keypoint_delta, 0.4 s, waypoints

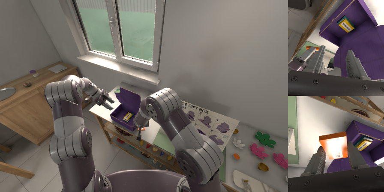R -22 693 425, -1 90 43, -100 1 -5, 51. L -230 579 513, 49 87 7, -5 -5 100, 50. Base. Camera 829, 0 69 72, 100 0 0

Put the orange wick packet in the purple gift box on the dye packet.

R497501501496499500505500500 L497502501500499500500499500 B515570444
